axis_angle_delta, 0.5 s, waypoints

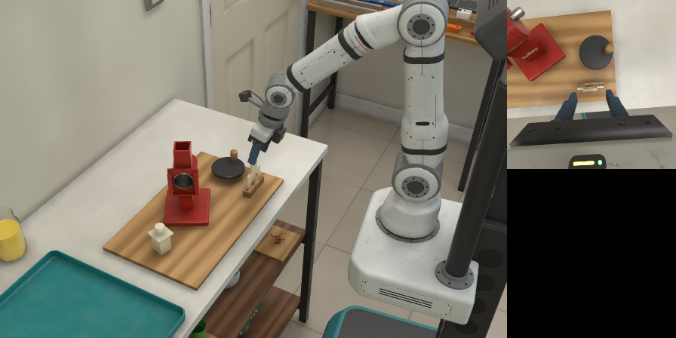R 472 16 138, 28 -4 -96, -14 -99 0, 54. Camera 19 1240 1112, 28 -73 -62, -93 -36 0

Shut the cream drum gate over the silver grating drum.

position: 0.3 0.1 -1.1; rotation: 0.74 -0.42 -0.53 0.4
